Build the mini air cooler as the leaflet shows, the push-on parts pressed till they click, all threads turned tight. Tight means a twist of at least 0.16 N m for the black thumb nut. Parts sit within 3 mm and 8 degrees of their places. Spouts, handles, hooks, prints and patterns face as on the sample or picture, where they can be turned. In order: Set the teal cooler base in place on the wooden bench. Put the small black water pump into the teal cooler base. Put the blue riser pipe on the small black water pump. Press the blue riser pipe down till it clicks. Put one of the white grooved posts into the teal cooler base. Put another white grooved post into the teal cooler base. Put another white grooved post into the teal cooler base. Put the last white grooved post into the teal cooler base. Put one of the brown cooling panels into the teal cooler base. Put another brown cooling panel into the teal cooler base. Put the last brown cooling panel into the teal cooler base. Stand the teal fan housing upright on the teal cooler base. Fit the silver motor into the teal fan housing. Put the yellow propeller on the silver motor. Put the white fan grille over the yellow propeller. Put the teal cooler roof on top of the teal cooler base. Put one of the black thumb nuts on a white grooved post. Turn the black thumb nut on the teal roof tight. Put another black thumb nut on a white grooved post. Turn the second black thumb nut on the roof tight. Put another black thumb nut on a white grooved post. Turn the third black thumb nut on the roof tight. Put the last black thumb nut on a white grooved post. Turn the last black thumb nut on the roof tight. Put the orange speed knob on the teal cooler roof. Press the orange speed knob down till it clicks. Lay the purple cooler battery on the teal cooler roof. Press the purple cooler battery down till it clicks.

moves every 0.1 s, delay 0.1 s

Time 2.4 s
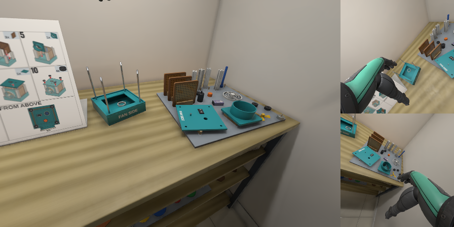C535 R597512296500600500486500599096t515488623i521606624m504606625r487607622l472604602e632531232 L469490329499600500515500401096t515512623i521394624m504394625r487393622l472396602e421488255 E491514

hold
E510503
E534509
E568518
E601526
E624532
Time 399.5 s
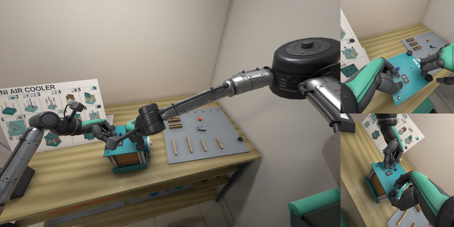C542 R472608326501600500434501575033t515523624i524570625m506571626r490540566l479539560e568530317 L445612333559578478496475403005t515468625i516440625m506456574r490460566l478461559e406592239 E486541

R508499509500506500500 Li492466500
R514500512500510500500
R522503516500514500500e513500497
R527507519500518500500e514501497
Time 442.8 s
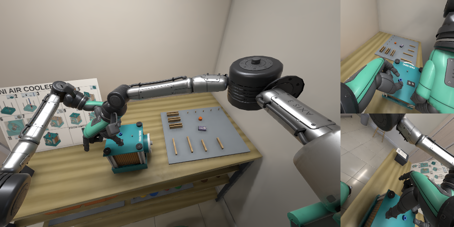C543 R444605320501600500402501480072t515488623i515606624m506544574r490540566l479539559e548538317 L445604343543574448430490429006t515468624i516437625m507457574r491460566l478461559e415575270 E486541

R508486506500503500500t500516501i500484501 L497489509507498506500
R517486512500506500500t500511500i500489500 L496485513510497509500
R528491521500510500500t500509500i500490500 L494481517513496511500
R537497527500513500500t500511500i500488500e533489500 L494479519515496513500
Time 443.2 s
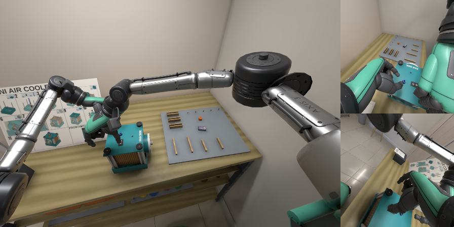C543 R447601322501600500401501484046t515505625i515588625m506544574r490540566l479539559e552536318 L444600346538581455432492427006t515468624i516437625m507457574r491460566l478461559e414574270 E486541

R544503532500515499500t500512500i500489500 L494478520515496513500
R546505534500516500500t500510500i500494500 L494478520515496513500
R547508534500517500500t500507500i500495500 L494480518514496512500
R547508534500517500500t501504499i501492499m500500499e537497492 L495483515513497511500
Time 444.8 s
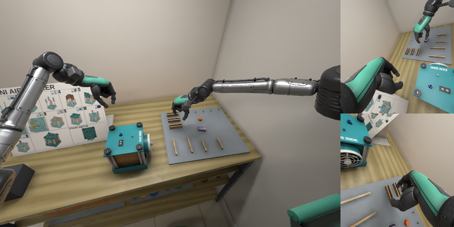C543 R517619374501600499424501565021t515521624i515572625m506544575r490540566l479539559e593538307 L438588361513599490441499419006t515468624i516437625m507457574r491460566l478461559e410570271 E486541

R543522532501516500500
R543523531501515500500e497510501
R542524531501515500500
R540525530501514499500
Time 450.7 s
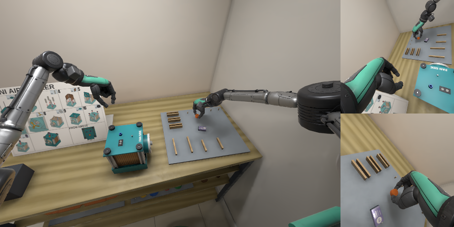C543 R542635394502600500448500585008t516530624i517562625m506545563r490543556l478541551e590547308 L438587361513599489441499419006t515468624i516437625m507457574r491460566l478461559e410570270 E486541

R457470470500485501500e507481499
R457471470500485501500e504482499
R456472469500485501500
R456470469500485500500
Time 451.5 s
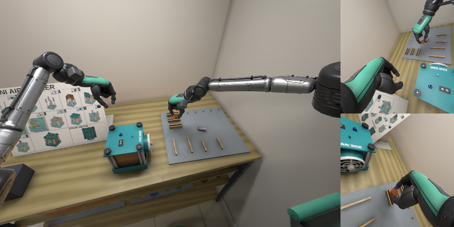C543 R508613370501600502418499557008t516530624i517562625m506545563r490543556l478541551e592536308 L438588361513599490441499419006t515468624i516437625m507457574r491460566l478461559e410570271 E486541

R453486467500484500500
R452488466500484500500
R451489466500483501500e476498510
R452491466500483501500t501521492e473497510
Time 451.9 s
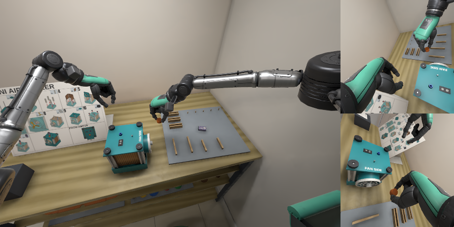C543 R489608356500600503407499538008t519530624i517562625m506545563r490543556l478541551e585533312 L438587361513599490441499419006t515468624i516437625m507457574r491460566l478461559e410570271 E486541

R453491467500484501500
R455492469500485500500
R462498473500487500500
R470504479500490500500
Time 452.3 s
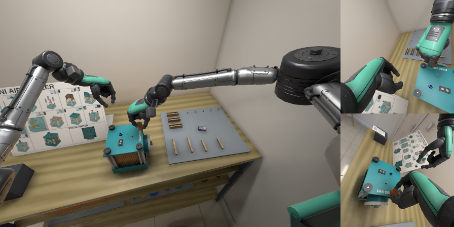C543 R472605345499600503402498519008t518530624i517562625m506545563r490543556l478541551e573533315 L438587361513599490441499419006t515468624i516437625m507457574r491460566l478461559e410570271 E486541

R482508487500494501500
R491508494500497501500
R498505498
Re499497500
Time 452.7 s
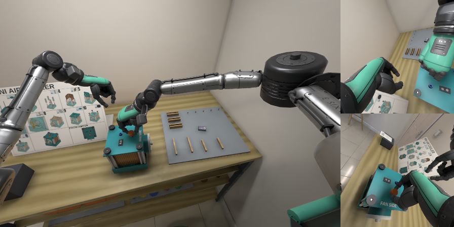C543 R463607339498600503400498508008t518530624i517562625m506545563r490543556l478541551e567536317 L438587361513599490441499419006t515468624i516437625m507457574r491460566l478461559e410570271 E486541

hold
hold
hold
hold
R501500500501500500500
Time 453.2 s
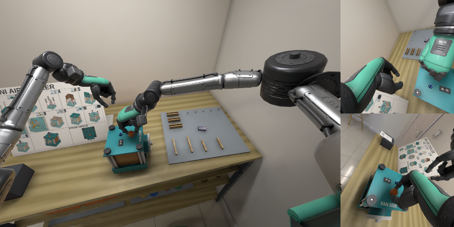C543 R463607339498600503400498508008t518530624i517562625m506545563r490543556l478541551e566535317 L438587361513599490441499419006t515468624i516437625m507457574r491460566l478461559e410570271 E486541

R501501501
R500502501501500500500
R500504500501499500500
R500505500
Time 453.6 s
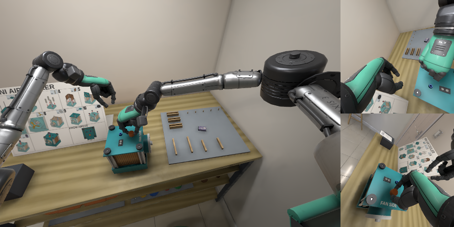C543 R463608339498600504400498508008t518530624i517562625m506545563r490543556l478541551e566535317 L438587361513599490441499419006t515468624i516437625m507457574r491460566l478461559e410570271 E486541

R500505500501500500500
R500504500t500521493i502478491
R500504500
R500504500
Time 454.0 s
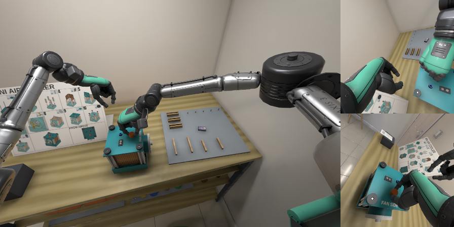C543 R463610339498600505400498508008t517530624i516562625m506545563r490543556l478541551e566536317 L438587361513599490441499419006t515468624i516437625m507457574r491460566l478461559e410570270 E486541

R500503500
R500502500
hold
hold
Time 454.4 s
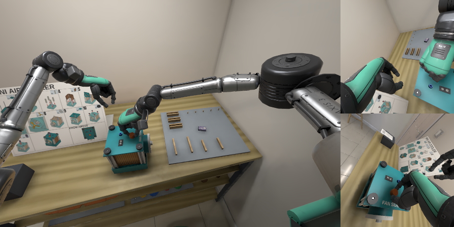C543 R463611339498600505400498508008t517530624i515562625m506545563r490543556l478541551e566537317 L438587361513599490441499419006t515468624i516437625m507457574r491460566l478461559e410570271 E486541

Rt501516495i503484494
Rt500505499i501494499
Rt500499500i500501500
Rt500499500
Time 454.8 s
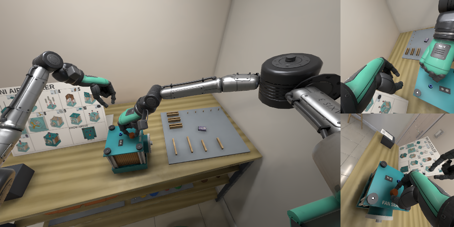C543 R463611339498600505400498508009t517529624i516563626m506545563r490543556l478541551e566537317 L438587361513599490441499419006t515468624i516437625m507457574r491460566l478461559e410570271 E486541

Rt500498500i500501500
Rt500498500i500502500
Rt500494500i500506500m500500502r500499501l500499501
Rt499495500i500507500m500501504r500497503l501498503
Rt498497500m500500506r500498506l501498505
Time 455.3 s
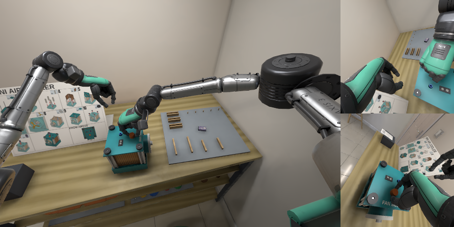C543 R463611339498600505400498508013t517527624i515565626m506545563r490542556l478541551e566537317 L438587361513599490441499419006t515468624i516437625m507457574r491460566l478461559e410570270 E486541

Rm500500506
Rm500499505r500500503
R500498499m500499504r500500502l500500502
R500495499m500500502r500500502
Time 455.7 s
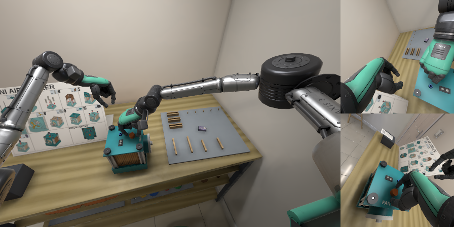C543 R463611339498600505400498508020t515523624i515572626m506545570r490540562l479539556e566537317 L438587361513599490441499419006t515468625i516437625m507457574r491460566l478461559e410570271 E486541

R501492500m500500502r500500502l500500502
R502490500r500500502
R505490499r500500502l500500502
R508492498
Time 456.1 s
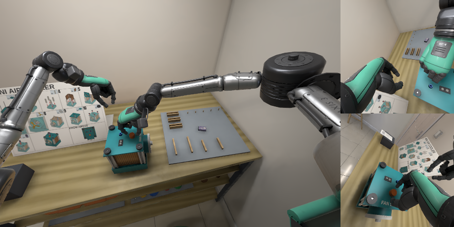C543 R464609339498600505400498508020t515523624i515572626m507544574r490540564l478539558e567536317 L438587361513599490441499419006t515468624i516437625m507457574r491460566l478461559e410570270 E486541

R511495498
R512499497
R510502498
R507505498
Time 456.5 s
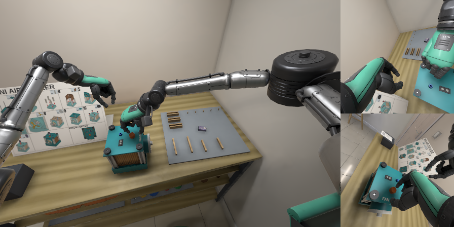C543 R467607338498600505400498508020t515523624i515572626m507544574r490540566l478539560e571535316 L438587361513599490441499419006t515468624i516437625m507457574r491460566l478461559e410570271 E486541

R504507499
R502508499
R501509500e499500500
R502511500
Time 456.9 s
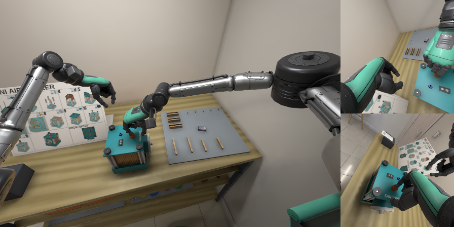C543 R469608338497600505400497508020t515523624i516572625m507544574r490540566l478539560e572535316 L438587361513599490441499419006t515468624i516437625m507457574r491460566l478461559e410570271 E486541

R502511501500500498500i499499500
R502512501
hold
hold
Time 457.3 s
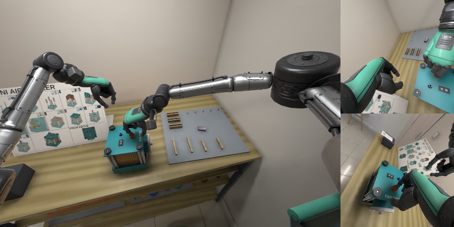C543 R469609338496600506400496508020t515523624i515571625m507544574r490540566l478539560e572535317 L438588361513599490441499419006t515468624i516437625m507457574r491460566l478461559e410570271 E486541

Ri500501501
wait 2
R503509501i500502501
R503506501
R502500501
R502493501t500498500i500503501
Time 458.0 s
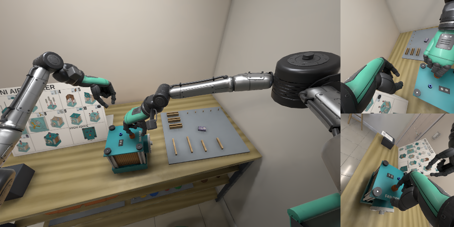C543 R469609338496600506400496508020t515523624i515571625m507544574r490540566l478539560e572535316 L438588361513599490441499419006t515468624i516437625m507457574r491460566l478461559e410570271 E486541

R504487502500502498500
R507483503502504497500i500501500
R513489506503508496500
R519497509504512495500i500499499
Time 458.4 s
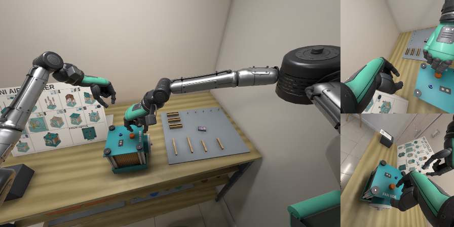C543 R471605339499600506401499510023t515521624i515574626m507544574r490540566l478539560e574532315 L438588361513599489441499419006t515468624i516437625m507457574r491460566l478461559e410570270 E486541

R525506513504515494500e507486497
R528511515505517492500e507488498
R530514516506518492500
R530514516506518492500
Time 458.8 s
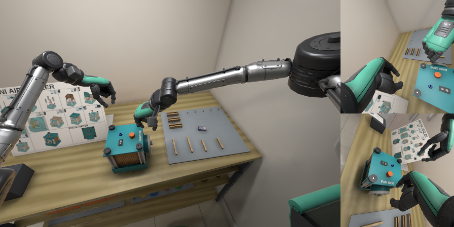C543 R480605344509599511404505529023t515521624i515573625m507544574r490540566l478539560e577527314 L438587361513599490441499419006t515468624i516437625m507457574r491460566l478461559e410570271 E486541

R530514516506517492500
R529515515506517492500
R529515515506518492500
R529514516506518492500
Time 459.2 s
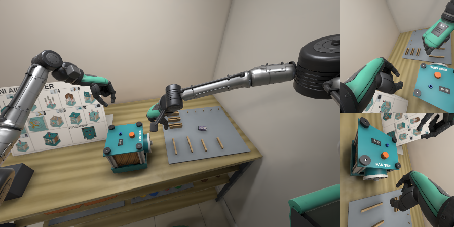C543 R494612351524596516417512555023t515521624i515573625m507544574r490540566l478539560e579527313 L438587361513599490441499419006t515468624i516437625m507457574r491460566l478461559e410570271 E486541

R530514516506518492500e497502501
R530515516506517492500
R529514516506517492500
R529516516505518492500
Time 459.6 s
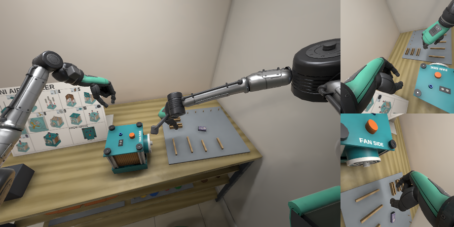C543 R507618358538591516435515574023t515521624i515573625m507544574r490540566l478539560e579530314 L438587361513599490441499419006t515468624i516437625m507457574r491460566l478461559e410570271 E486541

R529514516506518492500
R529515517506517492500
R530515517506517492500e490508503
R530515516506518492500e489508503
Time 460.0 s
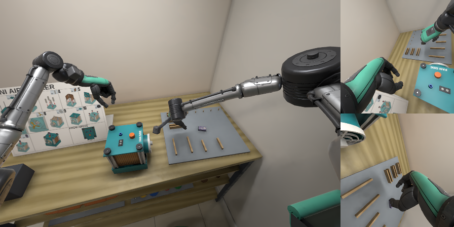C543 R519624364551585512456514589023t515521624i515573625m507544574r490540566l478539560e576534315 L438588361513599490441499419006t515468624i516437625m507457574r491460566l478461559e410570270 E486541

R529514516506518492500e487509503
R529515516506517492500e487516503
R529514518506517492500e490521501
R530515517506517493500e492525500 L500500500
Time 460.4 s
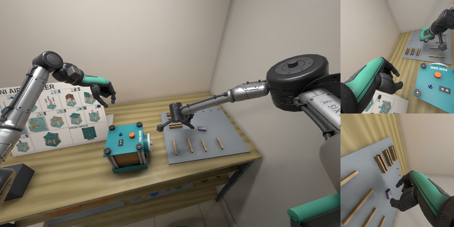C543 R532629371562578505481510598023t515521624i515573625m507544574r490540566l478539560e571538316 L438587361513599490441499419006t515468624i516437625m507457574r491460566l478461559e410570271 E486541

R530515517506517493500
R528517515505516493500
R523518513504513494500
R517518510504510495500
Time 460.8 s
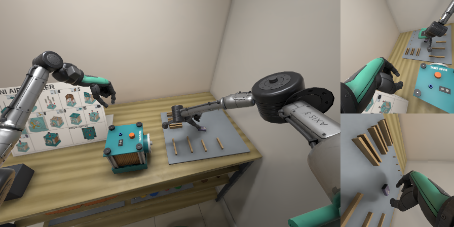C543 R543635377569572495504503600023t515521624i515573625m507544574r490540566l478539560e567547316 L438587361513599490441499419006t515468624i516437625m507457574r491460566l478461559e410570271 E486541

R510515506503506497500
R504512502
R502506501
R501502500500500500500
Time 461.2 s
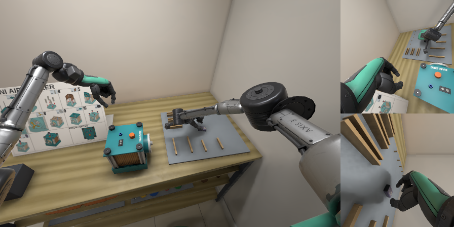C543 R547641379571570492512500599023t515521624i515573625m507544574r490540566l478539560e562553315 L438587361513599490441499419006t515468624i516437625m507457574r491460566l478461559e410570270 E486541

hold
hold
R499501500
R500503501
R500507501500501500500
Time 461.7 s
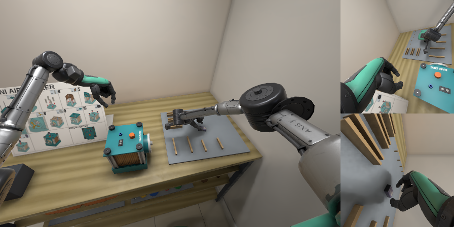C543 R547641379571570492512500599023t515521624i515573625m507544574r490540566l478539560e562554315 L438587361513599490441499419006t515468624i516437625m507457574r491460566l478461559e410570271 E486541

R500509501
R499510501
R499509500
R500507500
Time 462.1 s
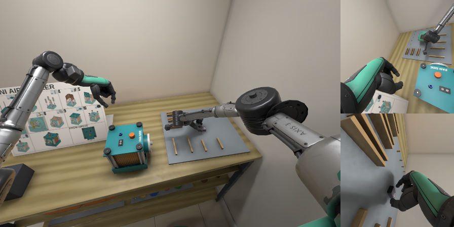C543 R547644380571570491513500599023t515521624i515573625m507544574r490540566l478539560e559557314 L438587361513599490441499419006t515468624i516437625m507457574r491460566l478461559e410570271 E486541

R500504500
hold
hold
hold
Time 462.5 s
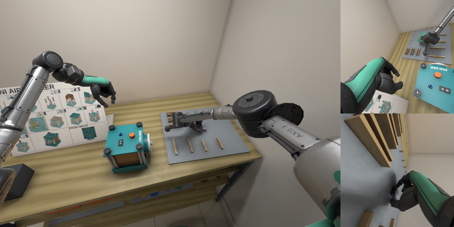C543 R547647380571570491513500599023t515521624i515573625m507544574r490540566l478539560e558558314 L438587361513599490441499419006t515468624i516437625m507457574r491460566l478461559e410570271 E486541

Rt500504500i500496500
hold
Rt500504500i500496500
Rt500503500i500496500
Rt500503500i500496500
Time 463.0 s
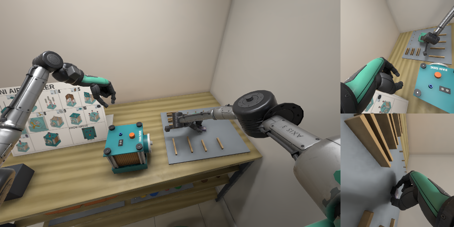C543 R547647380571570491513500599017t515525624i515569625m507544574r490540566l478539560e558558314 L438587361513599490441499419006t515468624i516437625m507457574r491460566l478461559e410570271 E486541

Rt500503500i500496500
Rt500503500i500496500
Rt500504500i500496500
Rt500502499i500497499
Rt500506498i501494498m500499498r500500498l501500498
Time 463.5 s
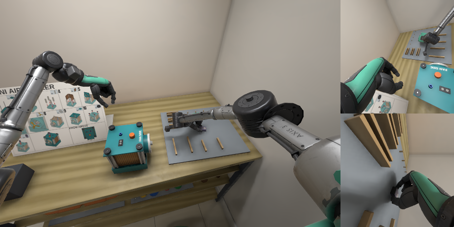C543 R547647380571570491513500599012t515528624i515565626m507544574r490540566l478539560e558558314 L438587361513599490441499419006t515468624i516437625m507457574r491460566l478461559e410570271 E486541

Rt500509497i501491497m500500497r500500497
Ri501492498m500500497r500500497l501501497
R500496500t501509498i501492498m500500497r500500497
R500491500m500500497r500500497l501500498
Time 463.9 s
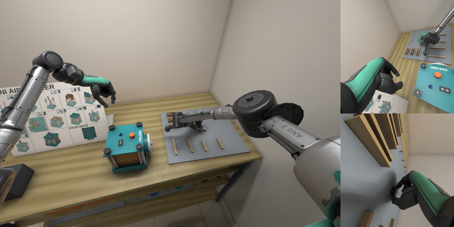C543 R547647380571570491513500599010t515529624i515564625m507544571r490540563l479540557e558558314 L438587361513599490441499419006t515468624i516437625m507457574r491460566l478461559e410570271 E486541

R500486500m500500497r500500497l500500498
R501484500m500500497r500500497l500500498e506487504
R500486500
Rm500500497r500501497l500501498
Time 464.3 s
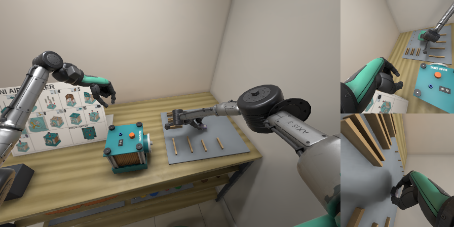C543 R547641380571570491513500599010t515529624i515564625m507544567r490540559l479540554e561555315 L438587361513599490441499419006t515468624i516437625m507457574r491460566l478461559e410570271 E486541

hold
Rm500500497l500501498
hold
R500499499m500501498r499501499l500501499
R497497498500500502500
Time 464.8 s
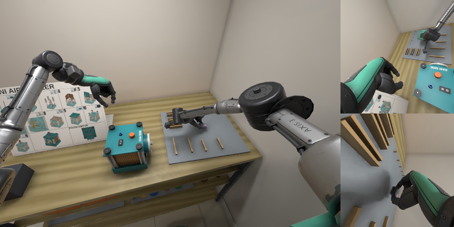C543 R547640380571570491513500599010t515529624i515564625m507544563r490541557l478541552e561553315 L438587361513599490441499419006t515468624i516437625m507457574r491460566l478461559e410570271 E486541

R492494495500500504500
R483489491500499509500r500502499
R474484486500498513500
R467479481500497517500
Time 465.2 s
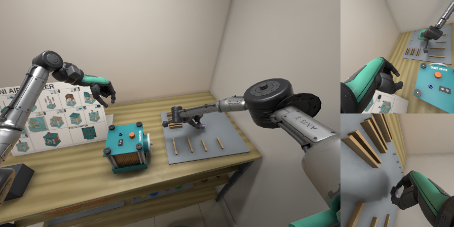C543 R542638377565576492512501599011t515529624i515564625m507545562r490543556l478542551e564551315 L438587361513599490441499419006t515468624i516437625m507457574r491460566l478461559e410570270 E486541

R463476478500497519500e522480499
R461475478500497520500e518481499
R460475478499497521500
R460476477499497521500
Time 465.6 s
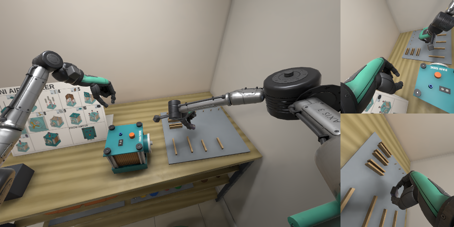C543 R529630370547588494508503600011t515529624i515564625m507545562r490543556l478542551e572544315 L438587361513599490441499419006t515468624i516437625m507457574r491460566l478461559e410570271 E486541

R461476477499497521500
R461476477499497520500
R462476478499497520500e511494497
R461477478500497521500e510495497
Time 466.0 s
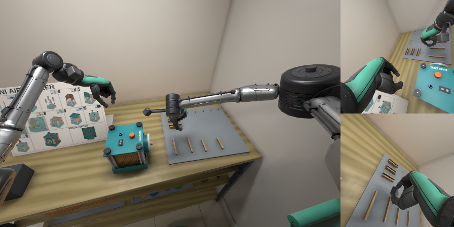C543 R510620360517598495501505600011t515529624i515564625m507545562r490543556l478542551e578541314 L438587361513599489441499419006t515468624i516437625m507457574r491460566l478461559e410570271 E486541

R461477478500497521500e509497497
R461477478500496521500e508500497
R462478478499496520500e505502498
R461478478499497520500e503504499
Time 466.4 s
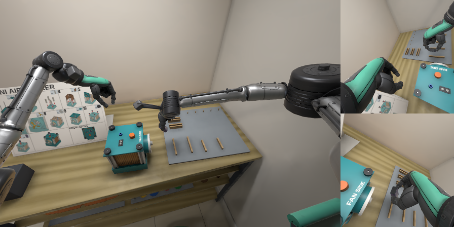C543 R493611351488599495495505600011t515529624i515564625m507545562r490543556l478542551e581540313 L438587361513599490441499419006t515468624i516437625m507457574r491460566l478461559e410570271 E486541

R460478478500497521500e502507499
R460478478500497521500e499506500
R461479478500497521500
R461479478500496521500
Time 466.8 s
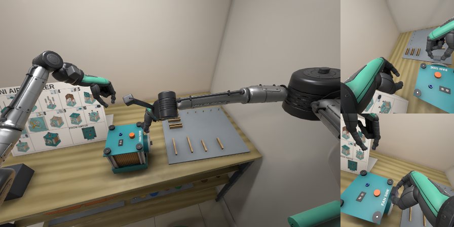C543 R476602342461592493490503599011t515529624i515564625m507545562r490543556l478542551e582542313 L438587361513599490441499419006t515468625i516437625m507457574r491460566l478461559e410570271 E486541

R462481478500496520500
R465488481500497518500
R470498483499498516500e491518500
R479511488499498512500
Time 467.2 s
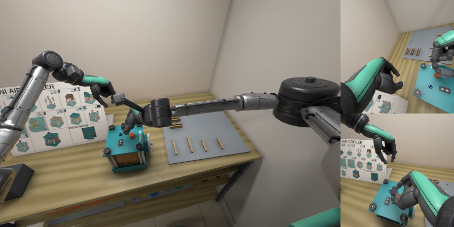C543 R460595334439579491485500599011t515529624i515564625m507545562r490543556l478542551e579547313 L438587361513599490441499419006t515468624i516437625m507457574r491460566l478461559e410570271 E486541

R488519493500499507500
R495521497
R499517499
R500509500
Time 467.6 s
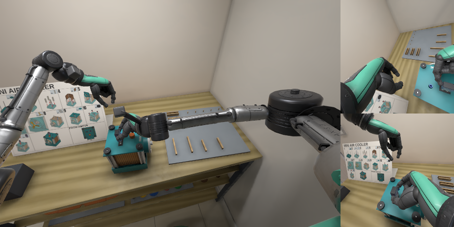C543 R455602331433573489483499599011t515529624i515564625m507545562r490543556l478542551e576555312 L438587361513599490441499419006t515468624i516437625m507457574r491460566l478461559e410570271 E486541

hold
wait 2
R500500500500500501500
hold
R500502500501500502500
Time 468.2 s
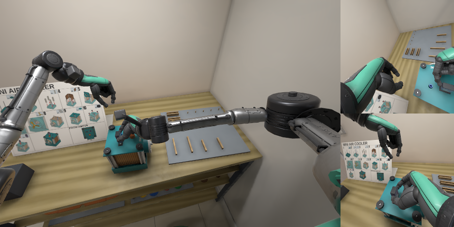C543 R455603331433573490483499599011t515529624i515564625m507545562r490543556l478542551e576556312 L438587361513599490441499419006t515468624i516437625m507457574r491460566l478461559e410570271 E486541

R500502500
R500503499501500502500
R500503500
R500503500
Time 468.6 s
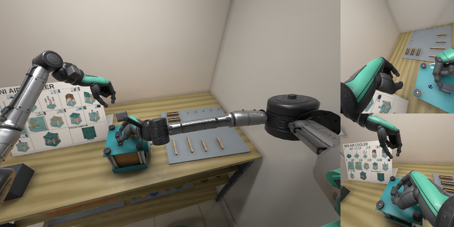C543 R455604331431572490483497599011t515529624i515564625m507545562r490543556l478542551e577558311 L438587361513599490441499419006t515468624i516437625m507457574r491460566l478461559e410570271 E486541

R500502500
hold
hold
hold
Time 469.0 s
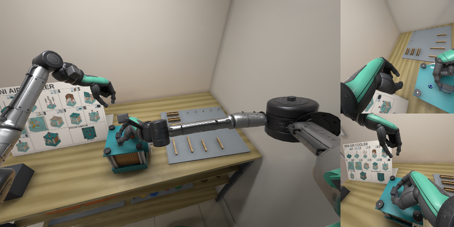C543 R455605331430571490483497599011t516529624i515564625m507545562r490543556l478542551e577559311 L438587361513599490441499419006t515468624i516437625m507457574r491460566l478461559e410570271 E486541

Rt500504499i501495499
Rt499500500i500499500
Rt500499500i500501500
Rt500499500i500502500
Rt500498500i500502500
Rt500497500i500503500
